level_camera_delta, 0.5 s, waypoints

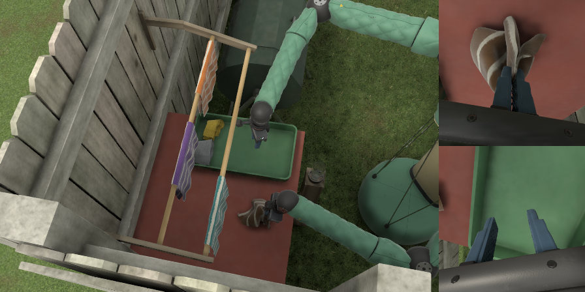R 26 1640 754, -12 98 -16, -24 12 96, 41. L 67 1705 454, -33 94 6, -20 0 -98, 4. Base. Camera 1820, -7 91 41, 100 8 0

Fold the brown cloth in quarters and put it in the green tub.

R500500500 L500505489500500500496 B500500500
